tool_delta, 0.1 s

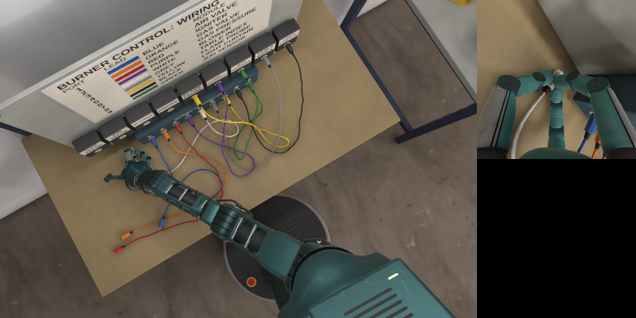R -367 1262 179, -35 62 70, 63 -39 67, 6, tips 0 -14 151, 4 2 146, -13 7 152. Base. Camera 1281, 0 99 13, 100 0 0

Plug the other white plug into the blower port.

R507506489500499500494t500508496i498499499m512494493 B500500500
